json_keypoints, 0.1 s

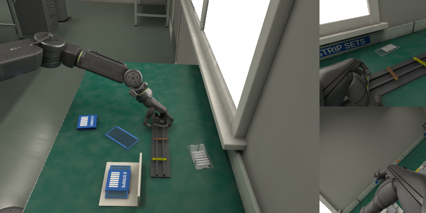R 486 -30 322, -15 98 -10, 98 16 8, 81, tips 13 -10 103, 18 89 104, 3 90 105, -11 90 102, -24 88 86. L 209 717 15, 41 -29 -87, -58 -81 0, 31, tips 13 -9 92, 13 -70 92, 5 -36 62, -8 -34 55, -18 -33 50. Base. Camera 740 303 630, -63 49 -61, 58 81 5
{"right": {"points": [504.6, -147.7, 333.6, 436.6, -38.0, 317.6, 535.6, -21.6, 325.4], "thumb": [12.5, -10.3, 103.3], "index": [17.8, 89.0, 104.3], "middle": [3.3, 89.6, 105.3], "ring": [-10.6, 89.9, 102.2], "little": [-23.6, 87.9, 85.8]}, "left": {"points": [160.4, 751.5, 118.8, 194.3, 696.0, 14.8, 224.1, 737.9, 14.8], "thumb": [12.9, -9.0, 91.5], "index": [12.6, -69.9, 91.6], "middle": [5.2, -36.3, 61.9], "ring": [-8.0, -34.1, 55.4], "little": [-18.1, -32.9, 49.7]}, "base": [0.0, 0.0, 0.000]}

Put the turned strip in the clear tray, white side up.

{"right": {"points": [504.4, -147.8, 333.7, 436.4, -38.0, 317.6, 535.3, -21.7, 325.6]}, "left": {"points": [151.5, 735.9, 122.3, 181.4, 683.2, 15.6, 211.3, 725.1, 15.7], "thumb": [12.1, -9.4, 90.9], "index": [12.5, -70.0, 91.6], "middle": [5.2, -36.3, 62.0], "ring": [-8.0, -34.2, 54.9], "little": [-17.9, -32.9, 49.8]}, "base": [-0.1, 0.1, 0.000]}
